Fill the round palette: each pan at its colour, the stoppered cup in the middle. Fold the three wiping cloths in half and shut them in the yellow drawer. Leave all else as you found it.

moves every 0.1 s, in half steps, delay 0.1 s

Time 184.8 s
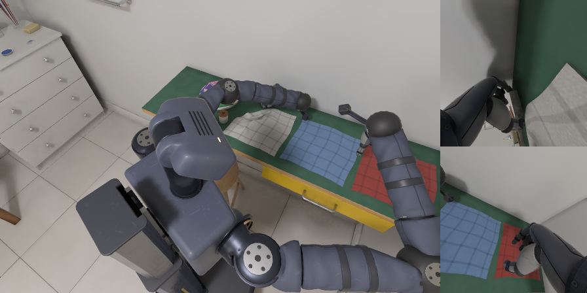C553 R609660367500600499574500567026t515519625i515575626m507544574r490540566l479539560e597639274 L546699467422557526469501405039t515490624i515416626m506456574r490460566l479460560e500645423

Lt500495500i500505500
Lt500496500i500505500
Lt500497500i500505500
Lt500497500i500505500
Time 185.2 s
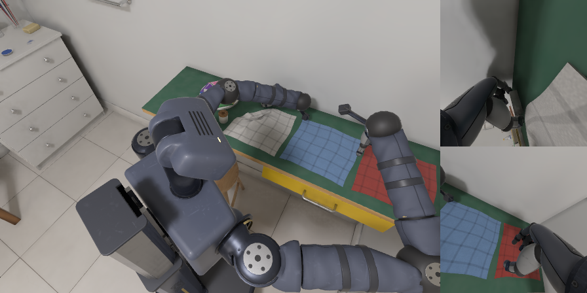C553 R609660367500600499574500567026t515519625i515575626m507544574r490540566l479539560e597639274 L546699467422557525470501405030t515484624i515422626m506456574r490460566l479460560e500645423

Lt500501500i500501500
Lt500495499i500505499m500500499r500500499l500500499
Lt501490498i501510498m500500497r500500497l500500497
Lt501487498i501513498l501500497
Li501512498m500500497r500500497
Lt500487498i501513498m500500497r500500497l501499498
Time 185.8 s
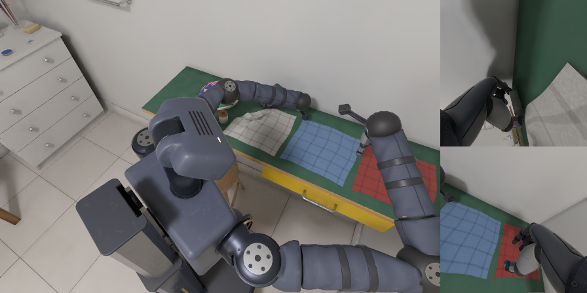C553 R609660367500600499574500567026t515519625i515575626m507544574r490540566l479539560e597639274 L546699467422557525470501405028t515483624i515425625m506456572r490460564l479460558e500645423

Lm500500497r500500497l501500498
Lm500500497r500500497l500500498
Lm500500497r500500497l500500498
L500498500
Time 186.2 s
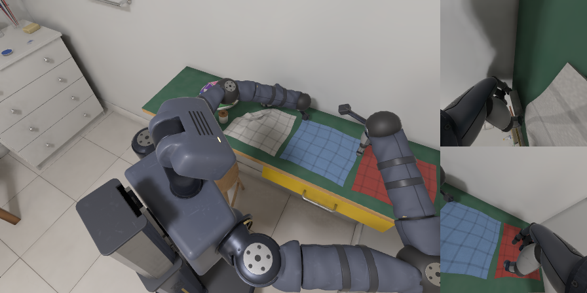C553 R609660367500600499574500567026t515519625i515575626m507544574r490540566l479539560e597639274 L546699467422557525470501405028t515483624i515425625m506456567r490460560l479460555e500645423

L498492499499500497500m500500497r500499498l500499498
L498482496498500496500
L496470495497500493500
L493460496498500489500m500499498r499499499l500499498e479460515
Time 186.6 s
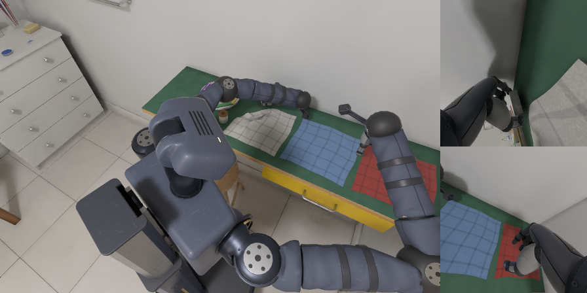C553 R609660367500600499574500567026t515519625i515575626m507544574r490540566l479539560e597639274 L546696467423559525469500405028t515483624i515425625m506456564r491459558l479459552e499644424

L485452498495498482500
L474452500492496479500
L465464506492492476500r500499499
L460476510491490473500
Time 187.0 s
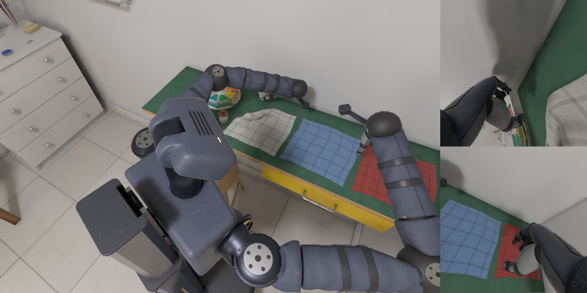C553 R609660367500600500574500567026t515519625i515575626m507544574r490540566l479539560e597639274 L543688466430568522471501404028t515483624i515425625m506455563r490459557l478458551e491635429

L458484511491490473500
L458484511493490474500
L458484511493492474500
L458484511494492472500
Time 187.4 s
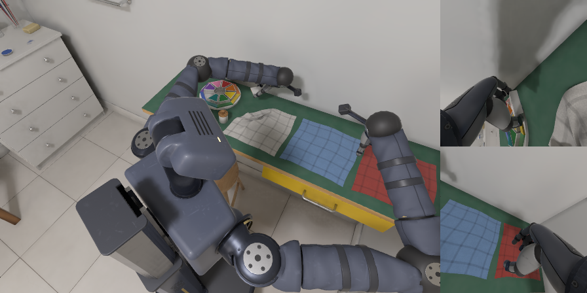C553 R609660367500600500574500567026t515519625i515575626m507544574r490540566l479539560e597639274 L535684468444582513478501403028t515483624i515425625m506455562r490458556l478458551e476631438

L456484513494490472500
L456486513494490472500e425494521
L458486511494490472500e425494517
L456486510495490473500
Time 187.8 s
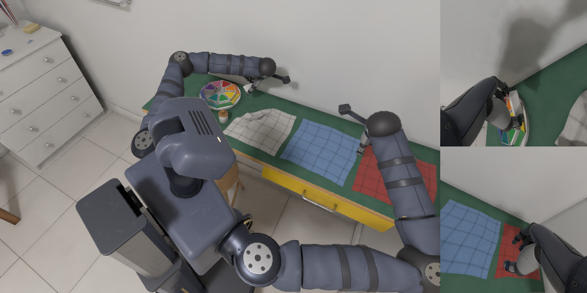C553 R609660367500600500574500567026t515519625i515575626m507544574r490540566l479539560e597639274 L525681471464593506485501401028t515483624i515425625m506455562r490458556l478458551e459629443

L455486512495490473500
L455488512495490473500
L453490511495490473500
L453490511498490473500
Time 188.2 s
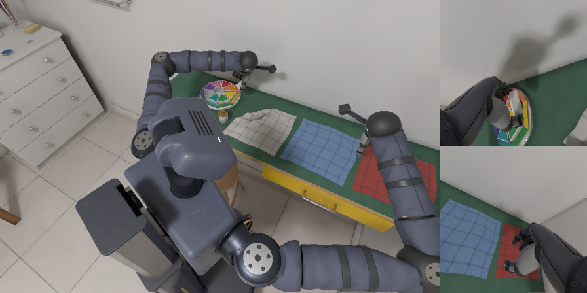C553 R609660367500600500574500567026t515519625i515575626m507544574r490540566l479539560e597639274 L517679472481598501491500400028t514483624i515425625m506455562r490458556l478458551e443631446

L453492511498490473500
L453494511498490473500
L451496509500490474500
L450498508500488474500
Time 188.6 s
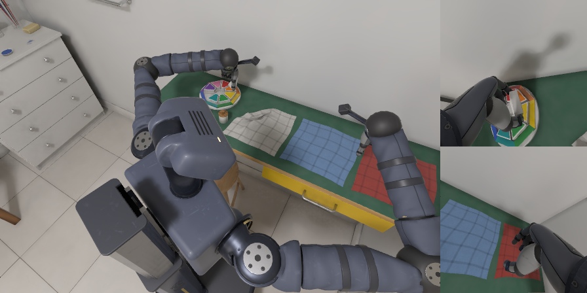C553 R609660367500600500574500567026t515519625i515575626m507544574r490540566l479539560e597639274 L507677475504600500500500400028t514483624i515425625m506455562r490458556l478458551e425635446

L449498510501488472500
L449500510501488472500
L449502510503488473500
L450502508503488473500
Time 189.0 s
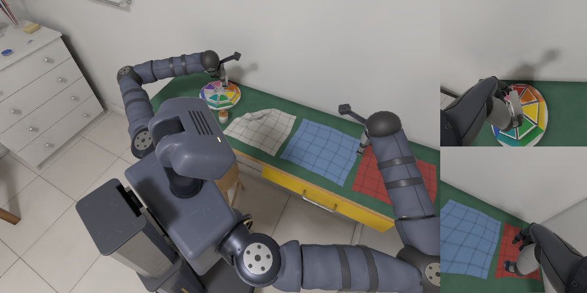C553 R609660367500600500574500567026t515519625i515575626m507544574r490540566l479539560e597639274 L496677477525597502509500400028t514483624i515425625m506455562r490458556l478458551e409641441

L448502507503488473500
L448502507503490473500
L450502508504490474500
L450502508504488474500
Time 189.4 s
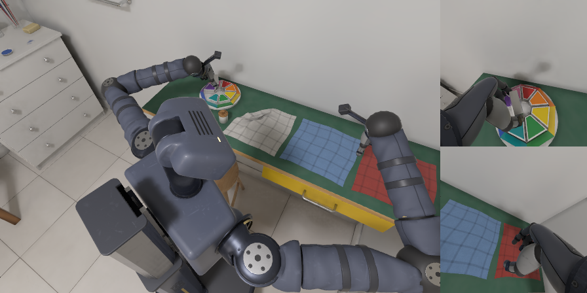C553 R609660367500600499574500567026t515519625i515575626m507544574r490540566l479539560e597639274 L486677479543590507517500401028t514483624i515425625m506455562r490458556l478458551e393647433

L450502508505488473500
L450502508507488474500
L448504507507488474500e453534444
L448504507507488474500
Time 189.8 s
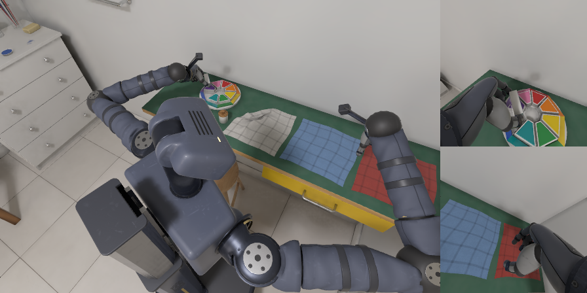C553 R609660367500600499574500567026t515519625i515575626m507544574r490540566l479539560e597639274 L477678481557581515525500403028t514483624i515425625m506455562r490458556l478458551e380653422

L450504508507488474500
L451506507509488475500
L454508506509488475500
L454512506509488475500
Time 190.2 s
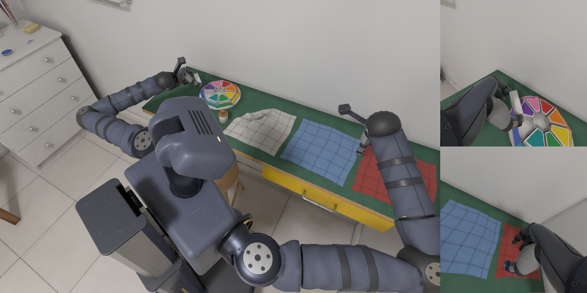C553 R609660367500600499574500567026t515519625i515575626m507544574r490540566l479539560e597639274 L467678483570567525534500406028t514483624i515425625m506455562r490458556l478458551e371660409

L455518504511488476500
L456522503511488476500
L457526501512488474500
L460530500512488477500
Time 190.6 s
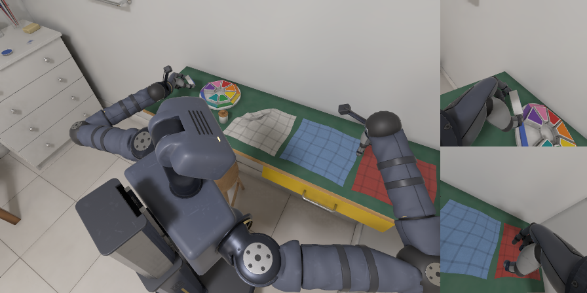C553 R609660367500600499574500567026t515519625i515575626m507544574r490540566l479539560e597639274 L457681485578551536542500409028t514483624i515425625m506455562r490458556l478458551e366667397

L467528500510488480500
L474524500508490484500
L482518498507494488500
L487510499504496493500t502487499r500499500
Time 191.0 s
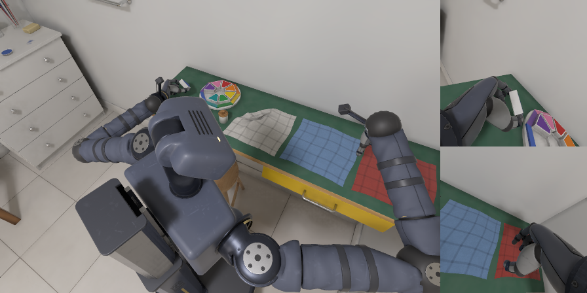C553 R609660367500600499574500567026t515519625i515575626m507544574r490540566l479539560e597639274 L449687485581535547550500413028t514483624i515425625m506455562r490458556l478458551e366679386

L493504500502498497500
hold
hold
hold
L498502499
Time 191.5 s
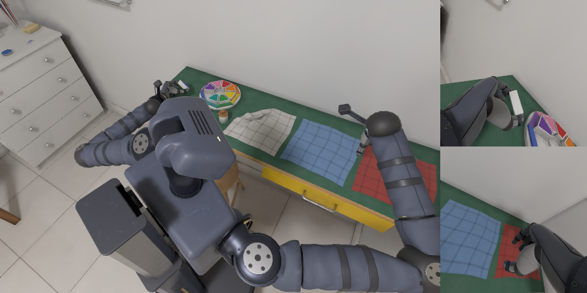C553 R609660367500600499574500567026t515519625i515575626m507544574r490540566l479539560e597639274 L448688485582532548551500414028t515483625i515425625m506455562r490457556l478458551e367683383

L498504499
L500506500
L500506500
L500506500
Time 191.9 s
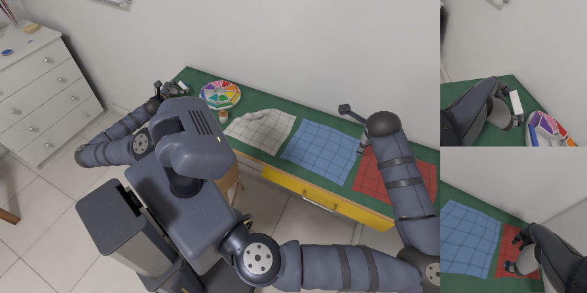C553 R609660367500600499574500567026t515519625i515575626m507544574r490540566l479539560e597639274 L448689485582532548551500414028t515483625i515425625m506455562r490457556l478458551e367683383

L500504500
L500504500
L500504500
L501504498
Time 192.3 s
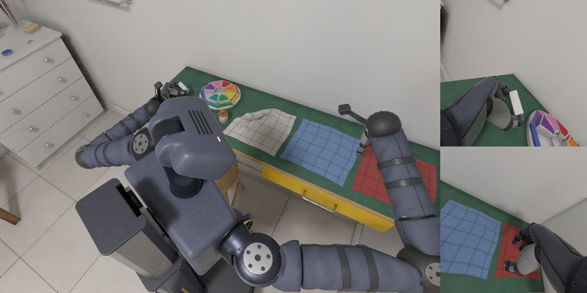C553 R609660367500600499574500567026t515519625i515575626m507544574r490540566l479539560e597639274 L448690485582532548551500414028t515483625i515425625m506455562r490457556l478458551e367684382

L501504498
L500504500
L500504500
L500504500
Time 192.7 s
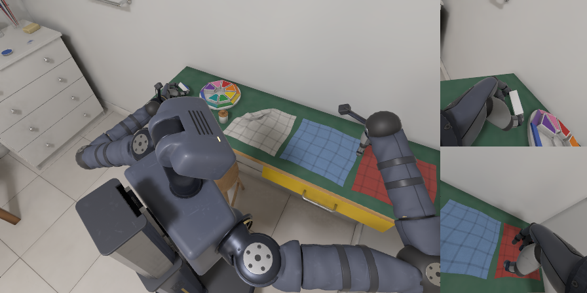C553 R609660367500600499574500567026t515519625i515575626m507544574r490540566l479539560e597639274 L448691485582532548551500414028t515483625i515425625m506455562r490457556l478458551e367685382

L500504500
L500506500
L498506499
L498504499
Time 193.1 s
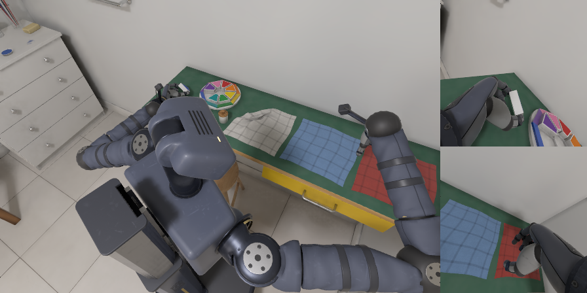C553 R609660367500600499574500567026t515519625i515575626m507544574r490540566l479539560e597639274 L448692485582532548551500414028t515483625i515425625m506455562r490457556l478458551e368685382

L500506500
L500506500
L500506500t500487498
L500504500
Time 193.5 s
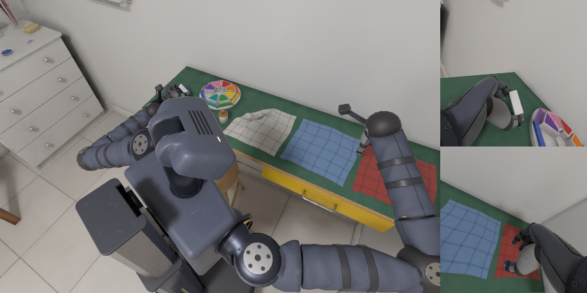C553 R609660367500600499574500567026t515519625i515575626m507544574r490540566l479539560e597639274 L448693485582532548551500414028t515483625i515425625m506455562r490457556l478458551e368686381

L498506499
L500506500
L500506500
L500500500
hold
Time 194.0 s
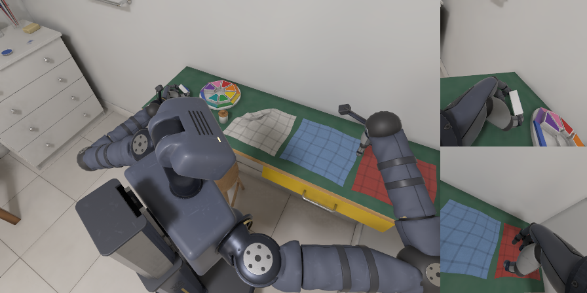C553 R609660367500600500574500567026t515519625i515575626m507544574r490540566l479539560e597639274 L448694485581532548551501414028t514483624i515425625m506455562r490457556l479458550e368686381

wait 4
Lt501493499i501507499
L500500500t500499500i500501500
Lt500501500i500499500
Lt500502500i500497500
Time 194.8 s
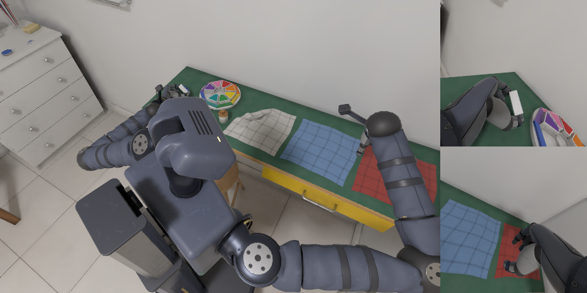C553 R609660367500600500574500567026t515519625i515575626m507544574r490540566l479539560e597639274 L448694485581532548551501414030t514484625i515424625m506455562r490457556l478458551e368686381

Lt500503500i500497500
Lt500507500i500494500m500501502r500501502l500501502
Lt501509500i500491500m500501507l500502504
Lt501506500m500502507r500502506l500502507
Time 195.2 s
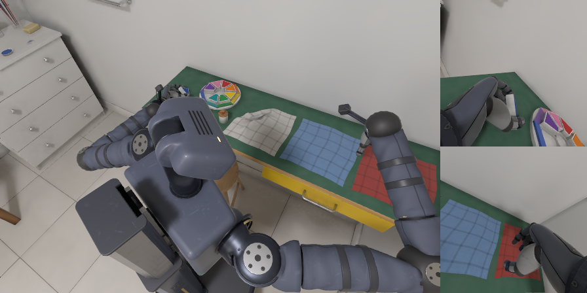C553 R609660367500600500574500567026t515519625i515575626m507544574r490540566l479539560e597639274 L448694485582532548551501414035t514488625i515420625m506455563r490457557l478458551e368686381

L499500502m500501507r500501504l500502507
Lm500500505l500501506
Lr500500502l500500506
Lm500499502l500499505
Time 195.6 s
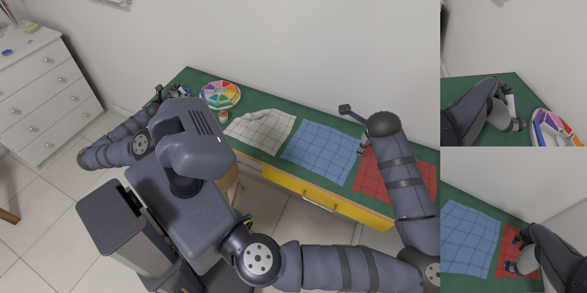C553 R609660367500600500574500567026t515519625i515575626m507544574r490540566l479539560e597639274 L448693485581532548551500414044t515494625i515413625m506457573r490459562l479462559e368686381

Lr500500502l500499504
Lr500500502l500499503
hold
Lr500501501l500499501
Ll499499500
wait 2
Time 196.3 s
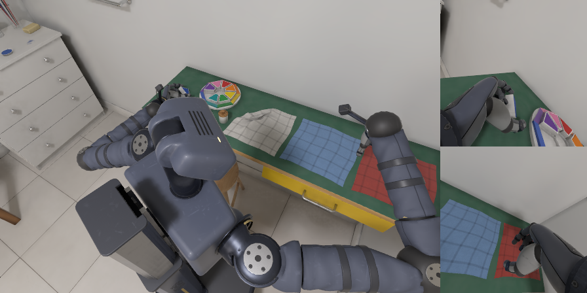C553 R609660367500600500574500567026t515519625i515575626m507544574r490540566l479539560e597639274 L448693485581532549551501414044t515494625i515413625m506456574r490460566l479461563e368686382

L496500500i500501500l500500498
L492498497t501495500i501506500m500500499r500500499l500500497
L489498495t501490500i501511500m500500497r500500497
L486498491t501486499i501514499l501500497
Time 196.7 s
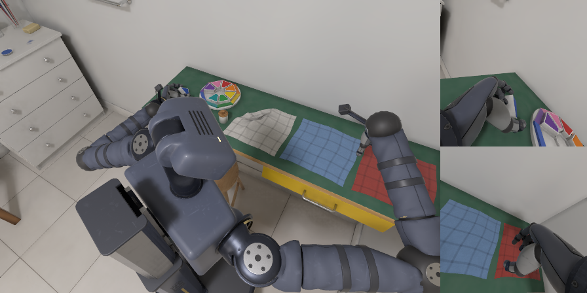C553 R609660367500600500574500567026t515519625i515575626m507544574r490540566l479539560e597639274 L448693485581532549551500414044t515494625i515414625m506456574r490460566l479461561e368685381

L486496491t500502500i500497500m500500502r500500501l500501500
L486498491t499506500l500500501
L486498491
L486498491
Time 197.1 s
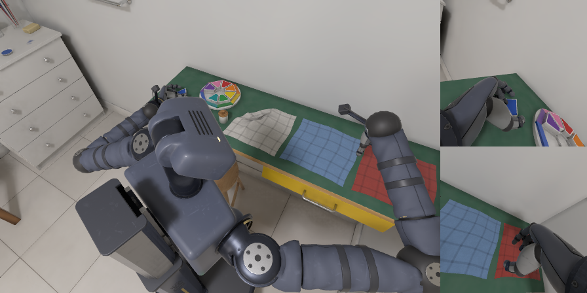C553 R609660367500600499574500567026t515519625i515575626m507544574r490540566l479539560e597639274 L444693483582532548551500414036t515488625i515419625m506456574r491460565l479461559e366684378

L486498491
L488500493
L489500495
L490500496
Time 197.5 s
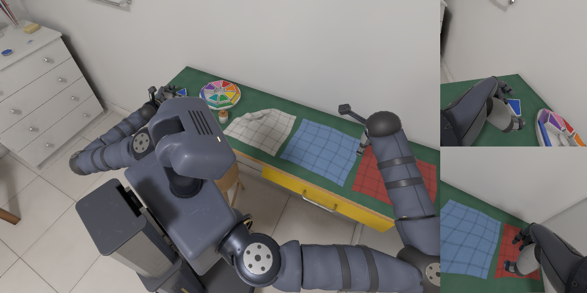C553 R609660367500600499574500567026t515519625i515575626m507544574r490540566l479539560e597639274 L442692481582532548551500414039t515490624i515416625m506456575r490460565l479461560e365683374

L493500496
hold
hold
hold
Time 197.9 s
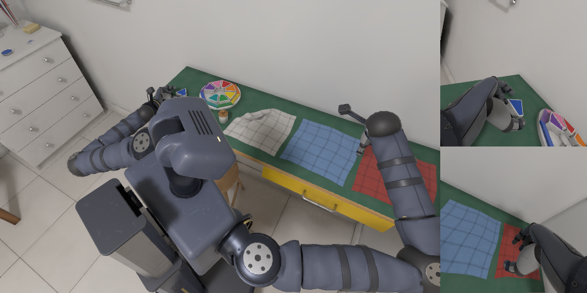C553 R609660367500600499574500567026t515519625i515575626m507544574r490540566l479539560e597639274 L440692480582532548551500414039t515490624i515416625m506456575r491460566l479461560e365682373

hold
hold
L501500498
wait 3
L500496500497500505500t500501500i499498500
L502492501493500512500
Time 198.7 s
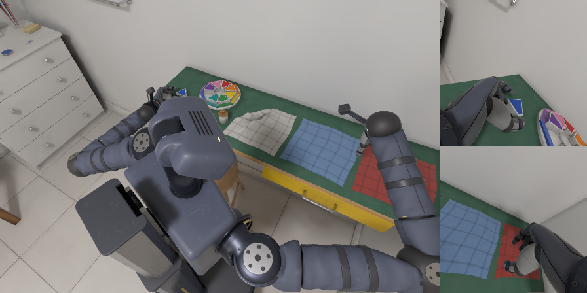C553 R609660367500600499574500567026t515519625i515575626m507544574r490540566l479539560e597639274 L440692480581532548551500414039t515490624i515416625m506456575r490460566l479461560e365682373

L502486501488500519500t500501500i500499500
L502482501486500526500
L503482502484500530500
L507486504484500530500
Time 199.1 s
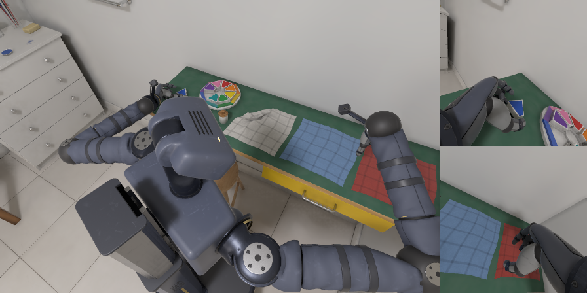C553 R609660367500600500574500567026t515519625i515575626m507544574r490540566l479539560e597639274 L440690480575549545551501414041t515491624i515415625m506456575r491460566l479461560e361670379

L508490505484498530500
L509492508484498530500
L511494509482498531500
L511496509482498531500
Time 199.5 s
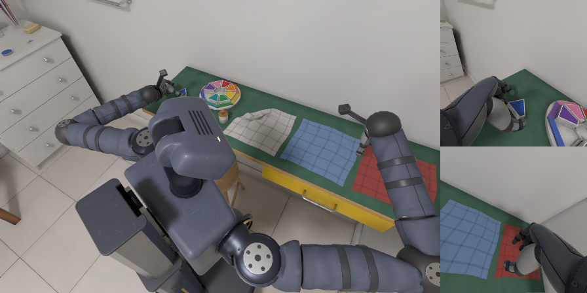C553 R609660367500600499574500567026t515519625i515575626m507544574r490540566l479539560e597639274 L441689481563567539551501414041t515491624i515415625m506456575r490460566l479461560e362656390

L512496507484498530500
L511496509484498530500
L512496510484498530500
L512498510482498531500
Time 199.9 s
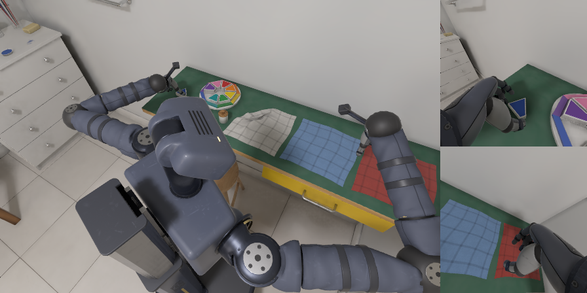C553 R609660367500600500574500567026t515519625i515575626m507544574r490540566l479539560e597639274 L443689483545584530552502415041t515491624i515415625m506456575r491460566l479461560e366651402

L512498510482498531500
L512500507484498530500
L510502506484498530500
L507504507484498530500
